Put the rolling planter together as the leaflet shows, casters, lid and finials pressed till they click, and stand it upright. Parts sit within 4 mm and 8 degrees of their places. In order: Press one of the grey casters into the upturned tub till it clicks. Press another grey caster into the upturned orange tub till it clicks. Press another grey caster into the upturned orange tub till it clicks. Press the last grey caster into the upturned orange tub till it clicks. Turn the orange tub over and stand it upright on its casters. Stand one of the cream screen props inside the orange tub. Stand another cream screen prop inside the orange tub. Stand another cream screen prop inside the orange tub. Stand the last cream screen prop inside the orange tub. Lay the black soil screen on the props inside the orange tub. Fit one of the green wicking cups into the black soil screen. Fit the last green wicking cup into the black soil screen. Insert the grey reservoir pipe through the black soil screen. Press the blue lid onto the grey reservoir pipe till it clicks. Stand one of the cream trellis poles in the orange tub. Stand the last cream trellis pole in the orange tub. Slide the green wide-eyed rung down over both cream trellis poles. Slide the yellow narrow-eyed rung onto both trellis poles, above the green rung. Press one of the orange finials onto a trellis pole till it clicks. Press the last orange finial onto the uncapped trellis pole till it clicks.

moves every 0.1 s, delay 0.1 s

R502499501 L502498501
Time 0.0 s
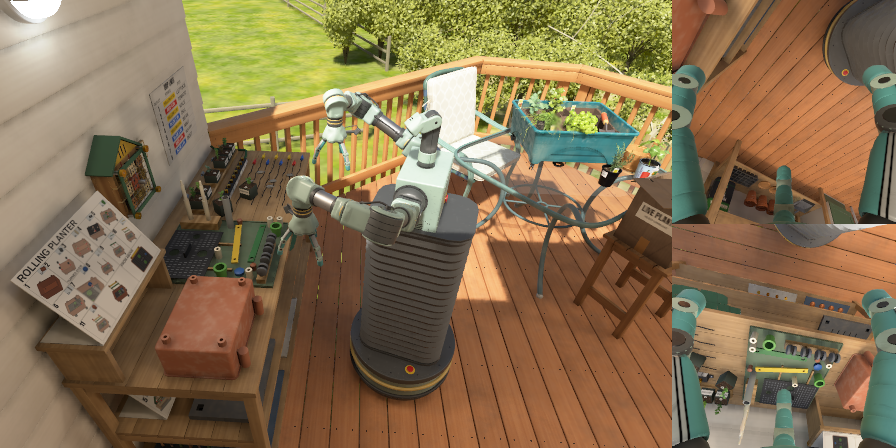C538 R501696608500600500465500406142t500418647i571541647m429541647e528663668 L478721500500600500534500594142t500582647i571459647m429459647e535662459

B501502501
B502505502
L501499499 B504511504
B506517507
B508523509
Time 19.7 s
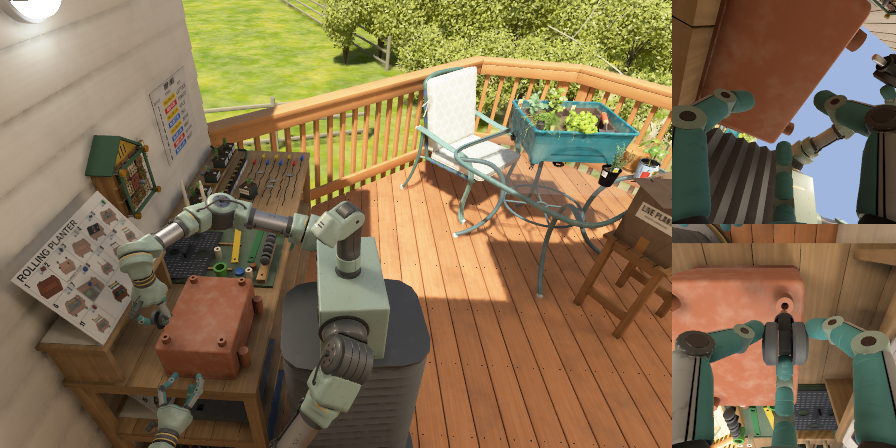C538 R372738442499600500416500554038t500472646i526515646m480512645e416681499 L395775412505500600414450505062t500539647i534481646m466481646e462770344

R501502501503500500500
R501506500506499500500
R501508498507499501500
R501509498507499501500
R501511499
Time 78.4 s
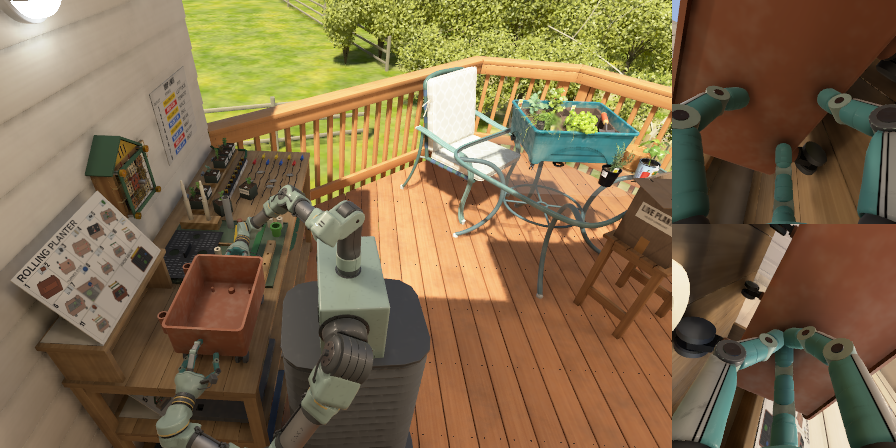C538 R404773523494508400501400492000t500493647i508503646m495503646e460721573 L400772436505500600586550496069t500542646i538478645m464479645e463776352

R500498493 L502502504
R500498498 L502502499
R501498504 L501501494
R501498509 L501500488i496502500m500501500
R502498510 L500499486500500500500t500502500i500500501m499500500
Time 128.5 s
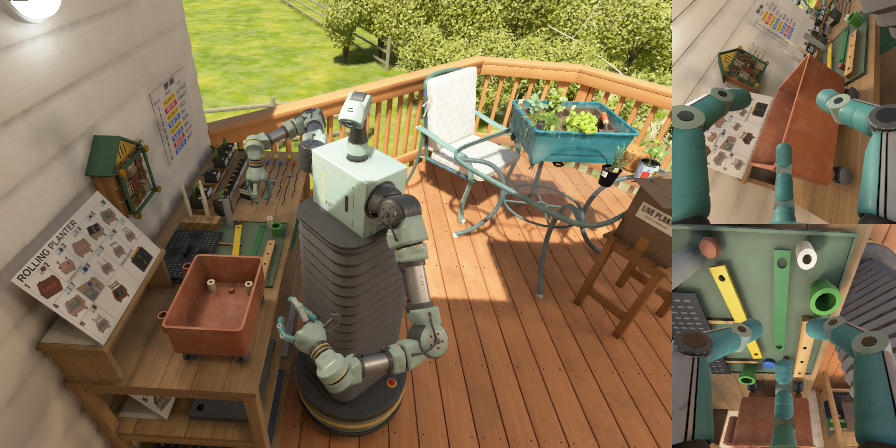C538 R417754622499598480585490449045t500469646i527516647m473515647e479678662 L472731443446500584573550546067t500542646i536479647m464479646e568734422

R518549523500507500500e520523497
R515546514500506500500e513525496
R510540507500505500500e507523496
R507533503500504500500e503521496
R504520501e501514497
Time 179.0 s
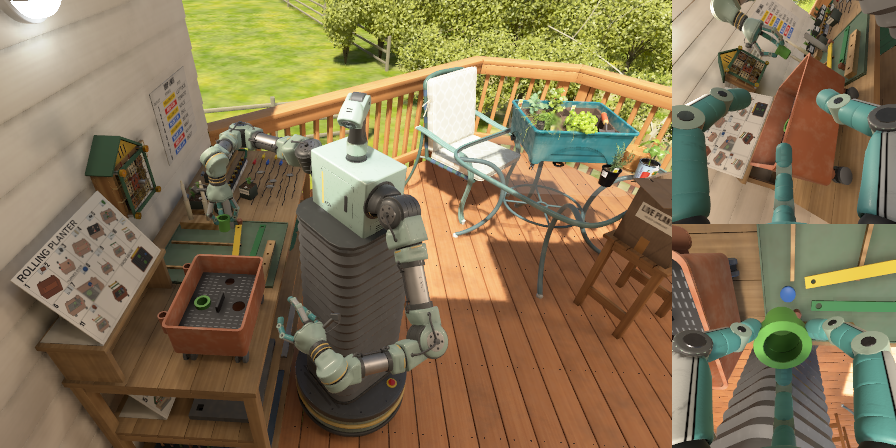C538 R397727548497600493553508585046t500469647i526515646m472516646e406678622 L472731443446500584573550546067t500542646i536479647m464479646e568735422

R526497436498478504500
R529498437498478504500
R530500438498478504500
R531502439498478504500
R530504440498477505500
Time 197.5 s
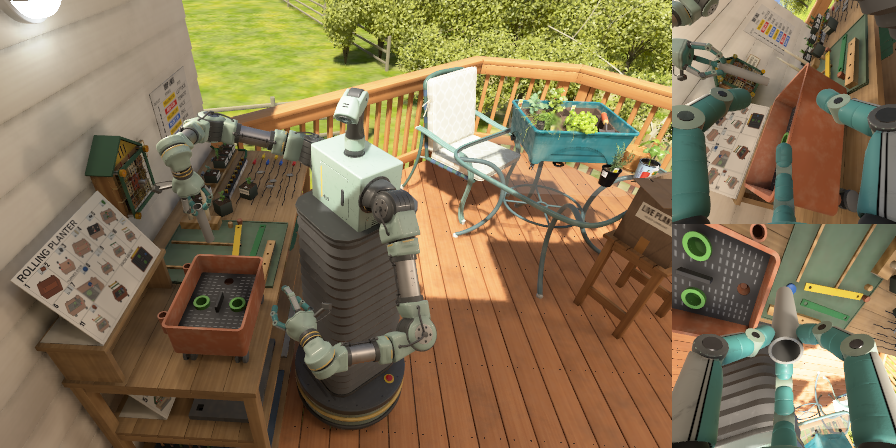C538 R392692511501598521518480596025t500482646i518511646m481511646e395646569 L466731454451500587575550542067t500542646i536479647m464479646e561734428

R542511453502503501500
R537523465501503500500e506516459
R523540481
R510551494
R502553501i482489490
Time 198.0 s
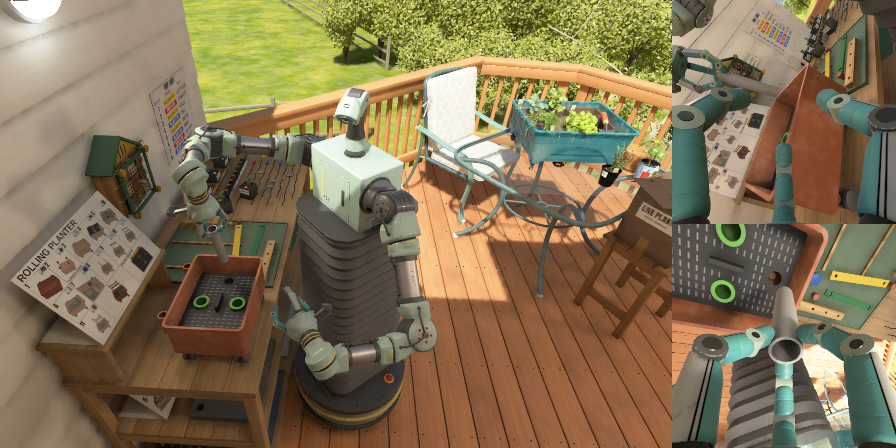C538 R405705497502597523522478595025t500482646i518511646m481511646e396655554 L467732454451500587575550543067t500542646i536479647m464479646e561734428

R500545502
R500536502
R501525501500500501500
R501514502
hold
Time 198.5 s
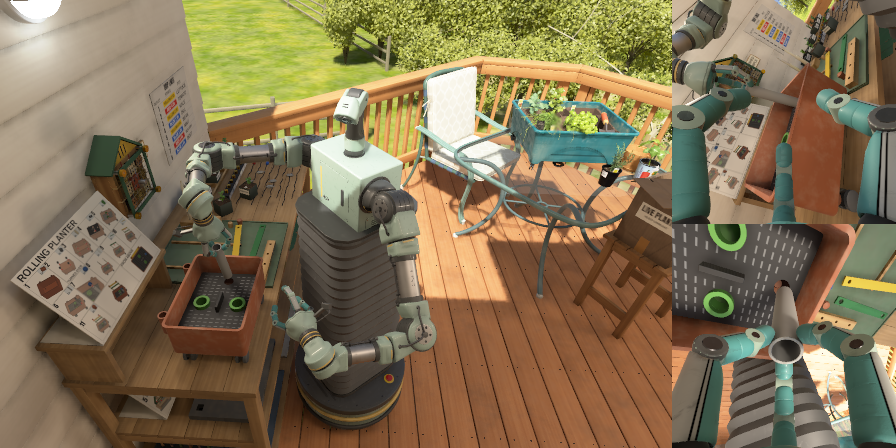C538 R405720497501597523522478595025t500482646i518511646m481511646e395665554 L466731454451500587575550542067t500542646i536479647m464479646e561734428

hold
R500499502
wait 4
R500499503
hold
R500499503
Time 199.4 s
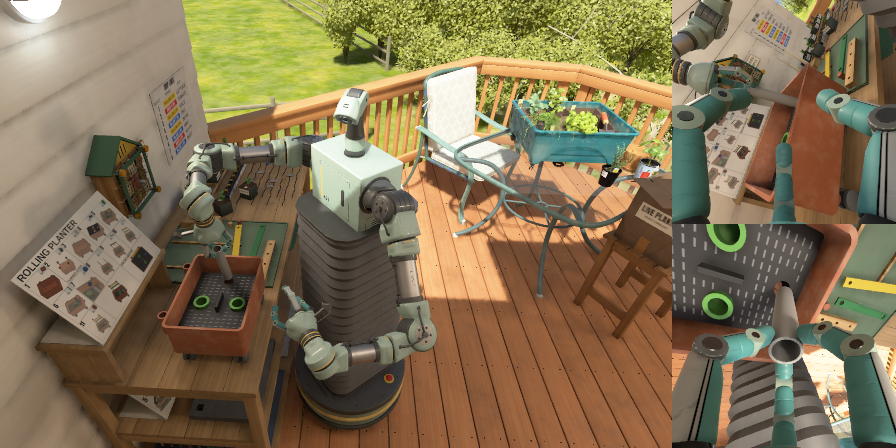C538 R405721498501597522522478595025t500482646i518511646m481511646e395666555 L466731454451500587575550542067t500542646i536479647m464479646e561734428

hold
hold
R500505502
R499511502501500499500
R499514502
R500512501
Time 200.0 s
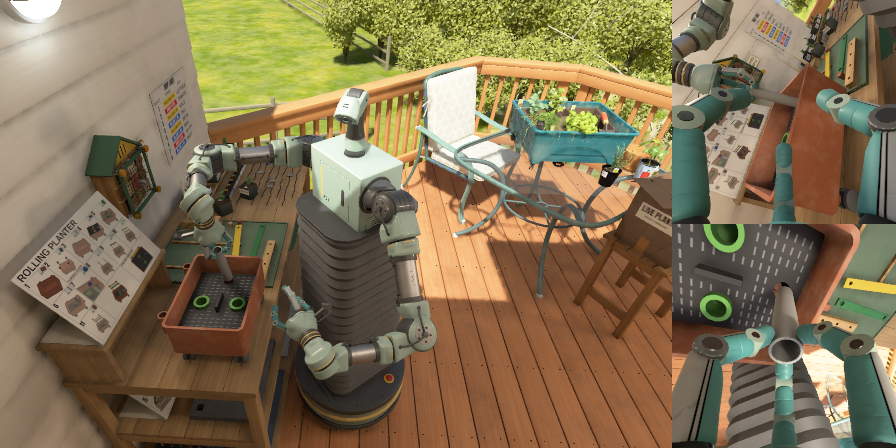C538 R405724498502597523522477595025t500482646i518511646m481511646e395668554 L466731454451500587575550542067t500542646i536479647m464479646e561734428

R500509501
R501506501
R501503500
R501502500499500500500
R500501503497500500500
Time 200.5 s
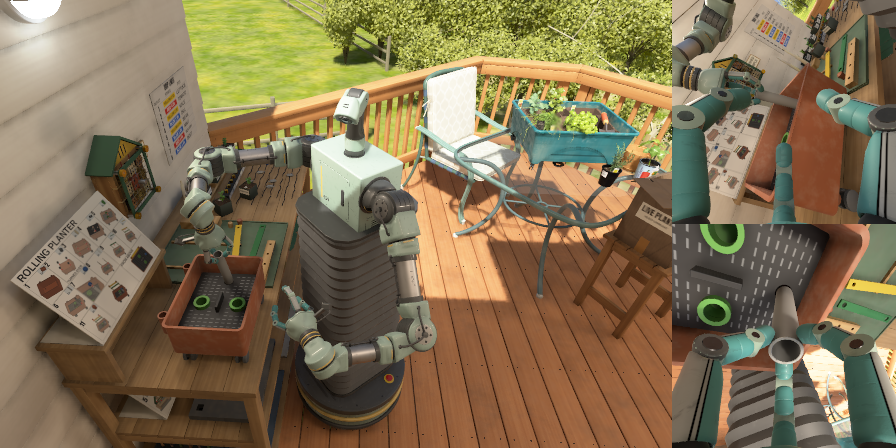C538 R405727497502597523522477595025t500482646i518511646m481511646e395670554 L466731454451500587575550542067t500542646i536479647m464479646e561734428

R500501508494500500500
R501500517489500501500e492517531 Le497499499
R502501525485500501500
R503504527485501501500
R504507524487501500500
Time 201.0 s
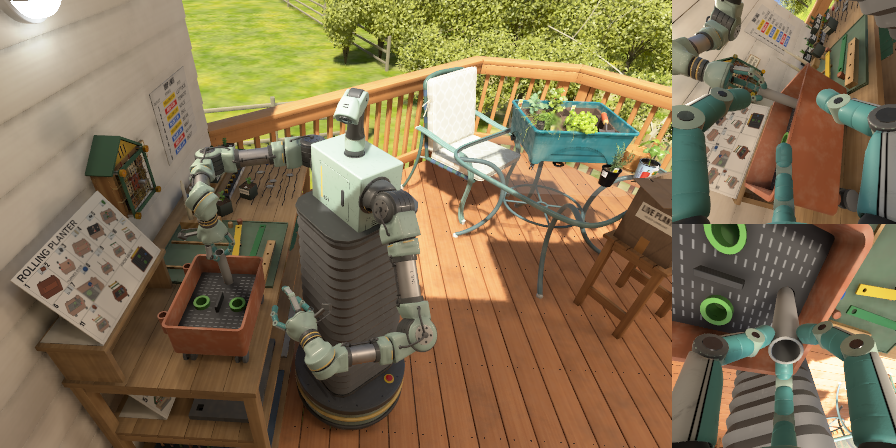C538 R405728503501600508522492597025t500482646i518511646m481511646e392677568 L466731454451500587575550542067t500542646i536479647m464479646e562734428

R503513515492500500500
R502517507
R501520501
R501519500
R501518501
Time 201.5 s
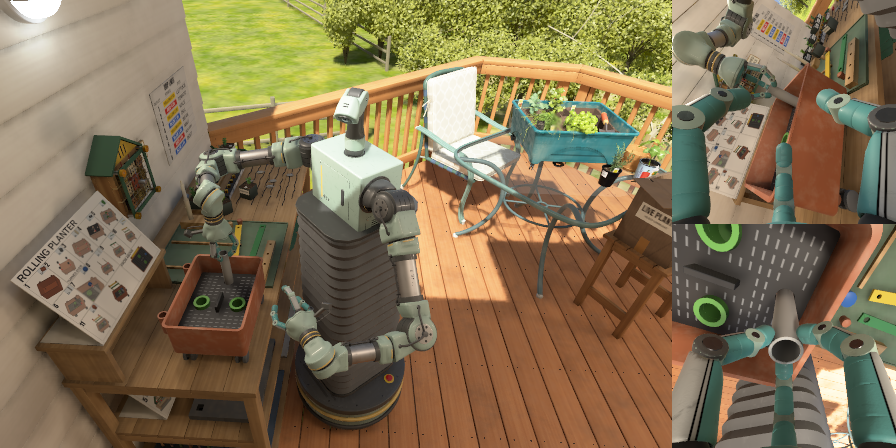C538 R406736506501600501522499598025t500482646i518511646m481511646e392684575 L466732454451500587575550542067t500542646i536479647m464479646e561734428

R501514502
R501509502
hold
hold
Ri481488489m520489489
Rt500514493i482488490m519490490
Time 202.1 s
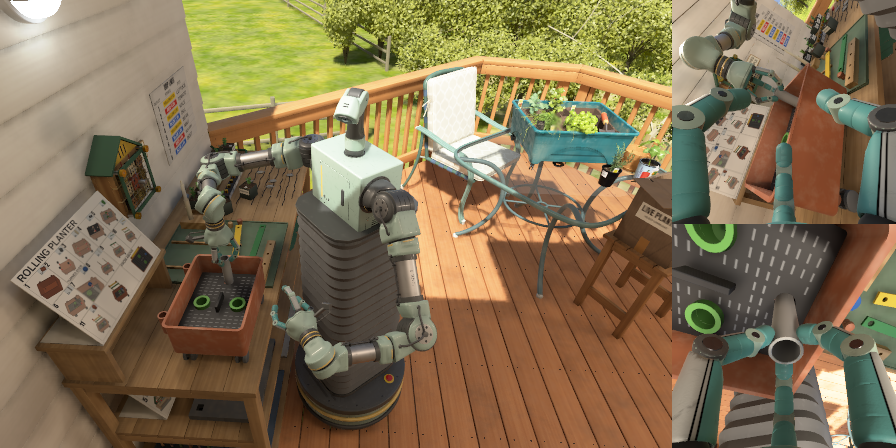C538 R406740506501600501522499598025t500482646i518511646m481511646e392686575 L466731454451500587575550542067t500542646i536479647m464479646e561734428

hold
Rt500507497i491494496m510495496
Rt500500501i499500500m500499500
Rt500499500i501501500m499501500
Rt500498500i502501500m498501500
Rt500497499i503502500m497502500
Rt500491500i507504500m494504500
Rt500491500i505503500
Rt500494500i503501500m498501500
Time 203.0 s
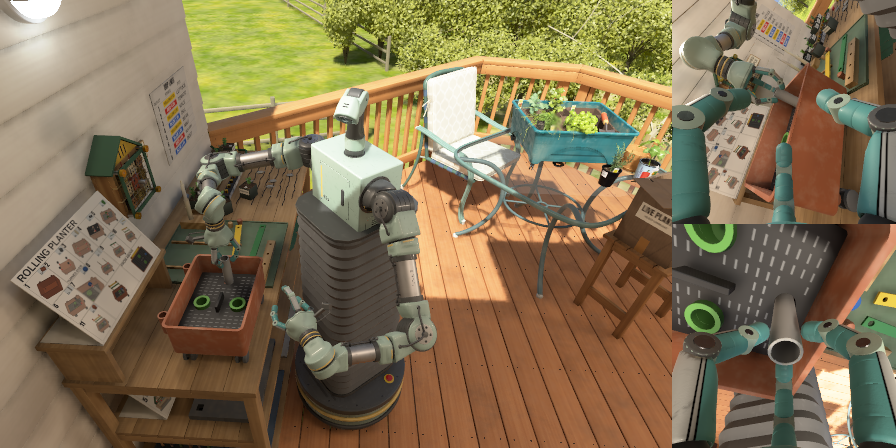C538 R406740506501600501522499598042t500472647i525515647m474515646e392686575 L466731454451500587575550542067t500542646i536479647m464479646e561734428

Ri501500500
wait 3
R500489501t500494500i506503500m495503500
R500479503500501500500
R500468508500504500500
R500464518500509500500
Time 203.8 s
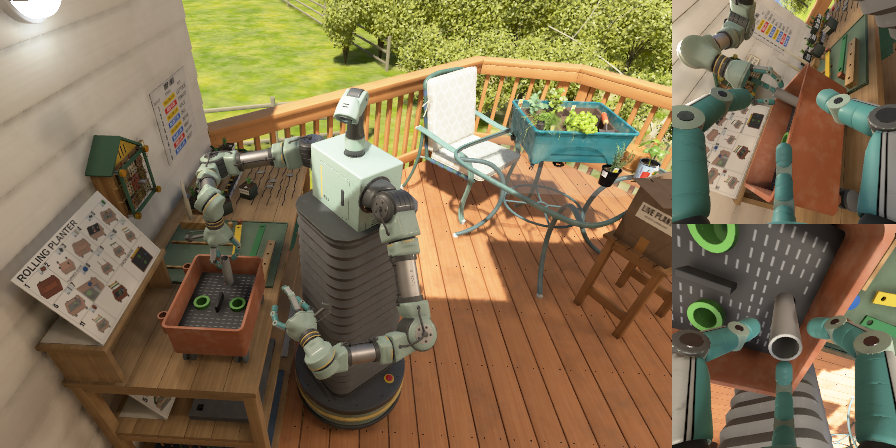C538 R406736507501600501523499597053t500465647i530517647m470517646e392683576 L466731454451500587575550542067t500542646i536479647m464479646e561734428

R499469535500513500500
R498479552500516500500
R497494563500517500500
R496507567500518500500
R496522563500518500500e514517564
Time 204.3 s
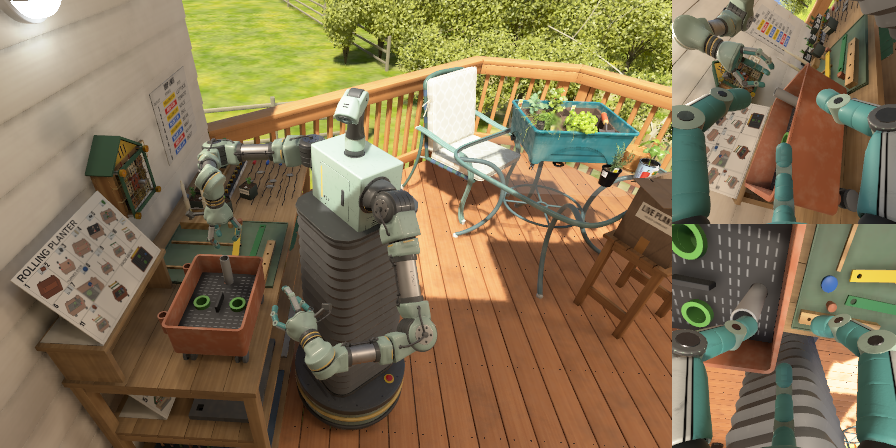C538 R404727525501600500542500591056t500464647i531518647m469518646e392680596 L466731454451500587575550542067t500542646i536479647m464479646e562734428

R497534556500518500500e518523557
R498547544501518500500
R499555533501519501500
R500562523501519501500
R500565515500518501500
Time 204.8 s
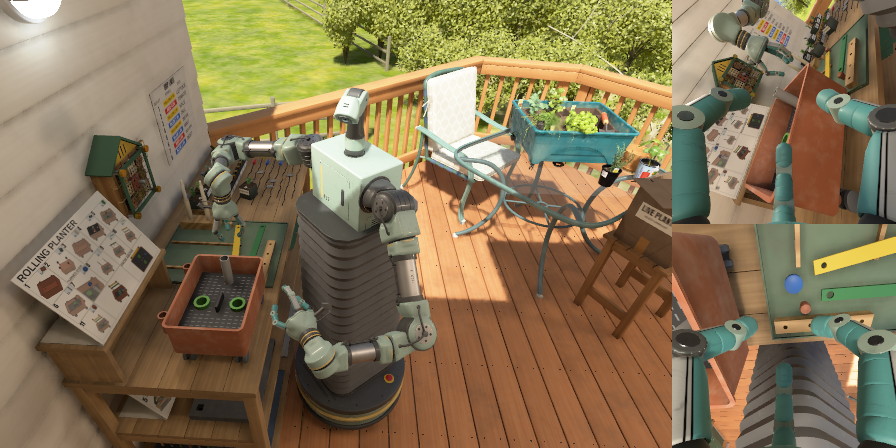C538 R403745545501600500566499575056t500464647i531518647m469518646e400691616 L466731454451500587575550542067t500542646i536479647m464479646e561734428

R500566510500518500500
R500565507500518500500
R501560504500516501500
R501553503499514501500
R502544501499512501500
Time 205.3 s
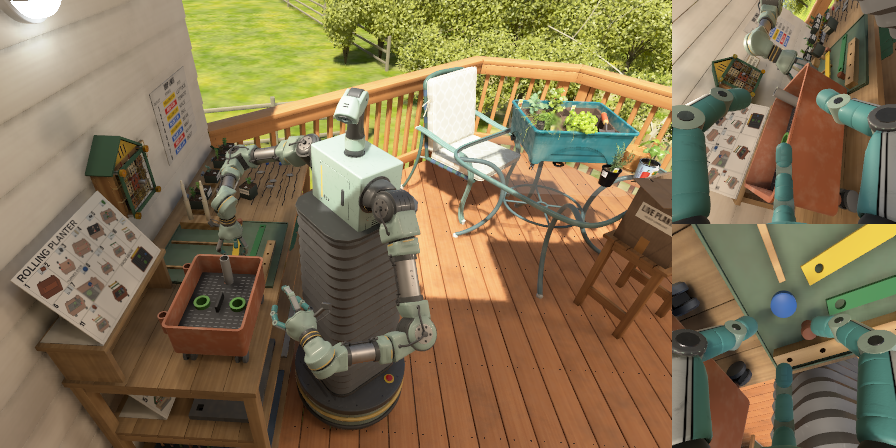C538 R402771549501600501582499557056t500464647i531518647m469518646e404702618 L466731454451500587575550542067t500542646i536479647m464479646e561734428

R501536501499510501500
R501523501500507501500
hold
hold
R501499500
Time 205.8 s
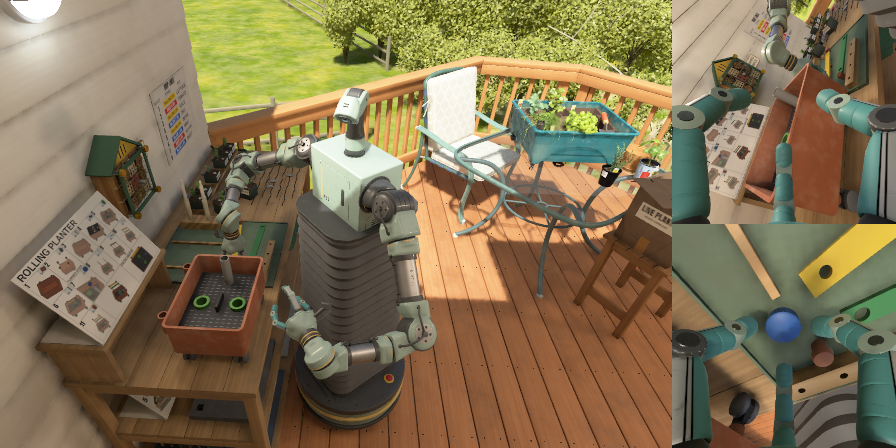C538 R403786549500600500589500546056t500464647i531518647m469518646e408710618 L466731454451500587575550542067t500542646i536479647m464479646e561734428

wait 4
R501498499
hold
hold
hold
R501507500
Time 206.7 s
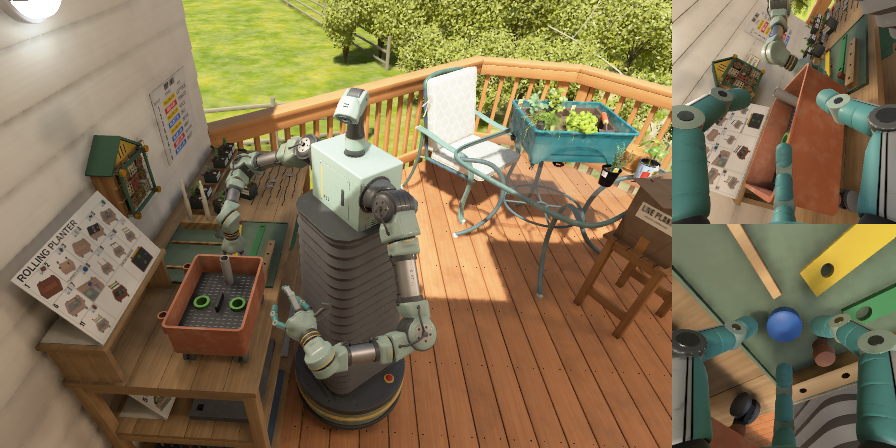C538 R403785549500600500589500546056t500464647i531518647m469518646e408710617 L466731454451500587575550542067t500542646i536479647m464479646e561734428

R501514500
R502520500500500499500
R502519500t500504500i496498500m503498500
R501516501t500505500m504498500
R501510501t500505500i496498500m504498500
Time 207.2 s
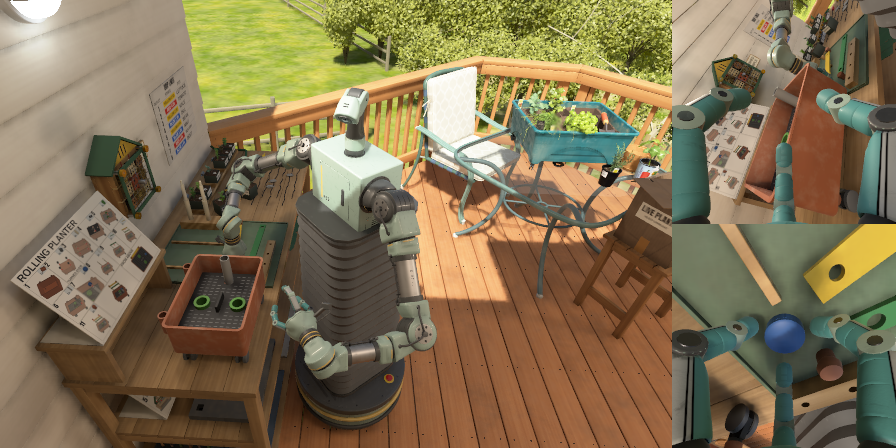C538 R403792548501600500589499546052t500466646i530517647m471517646e409713616 L466731454451500587575550542067t500542646i536479647m464479646e561734428

R501505501t500505500i496498500m504498500
Rt500505500i496498500m504498500
Rt500505500i496497500m504498500
Rt500505500i496497500m504498500
Rt500502500i496497500m504497500
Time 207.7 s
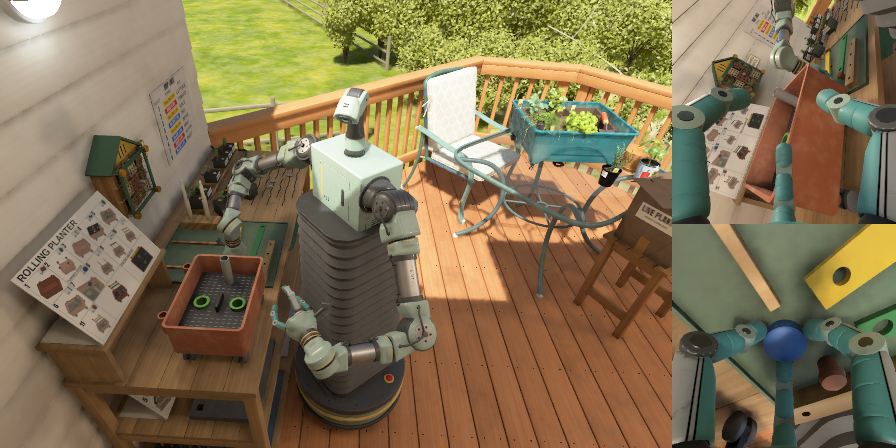C538 R403794549501600500589499546038t500474647i524514647m476514647e409715616 L466731454451500587575550542067t500542646i536479647m464479646e561734428

Rt500503499i496498499m503498499
Rt500507497i491495496m508495496
Rt500511495i486492493m513492494
hold
hold
R501494500m513493494
